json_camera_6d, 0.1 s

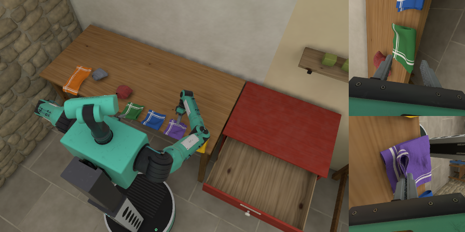R 28 47 1782, -27 89 38, -38 26 -89, 2. L -358 26 1779, 40 -34 85, -22 87 45, 59. Base. Camera 2385, -4 -52 -85
{"right": {"position": [0.028, 0.047, 1.782], "rotation": [0.885, 0.380, -0.267, -0.380, 0.262, -0.887], "gripper": 0.002}, "left": {"position": [-0.358, 0.026, 1.779], "rotation": [0.889, 0.365, -0.276, -0.218, 0.868, 0.445], "gripper": 0.059}, "base": [0.000, 0.000, 0.000]}

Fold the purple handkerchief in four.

{"right": {"position": [0.028, 0.050, 1.793], "rotation": [0.885, 0.380, -0.269, -0.370, 0.226, -0.901], "gripper": 0.004}, "left": {"position": [-0.359, 0.025, 1.780], "rotation": [0.889, 0.365, -0.276, -0.218, 0.868, 0.445], "gripper": 0.059}, "base": [0.000, 0.000, 0.000]}
